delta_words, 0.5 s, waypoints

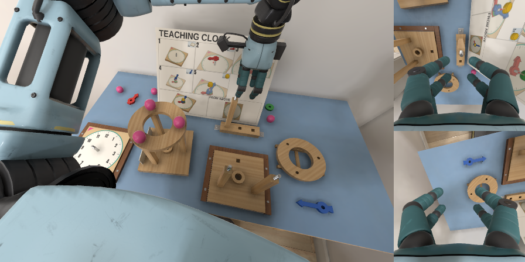R 441 274 82, 0 100 0, -93 0 36, 55, tips 19 -36 131, 19 36 131, -19 36 131, -19 -36 131. L 135 294 322, 1 100 -1, 20 1 98, 32, tips 19 24 131, 19 -24 131, -19 -24 131, -19 24 131. Head 21 58. Camera 517, 0 85 53, 100 0 0

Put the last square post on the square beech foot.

R right 0 close 1t500500500i500500500m500500500r500500500 L down 84 away 4 tipaway 1 ccw 1 open 1i500500500m500500500r500500500
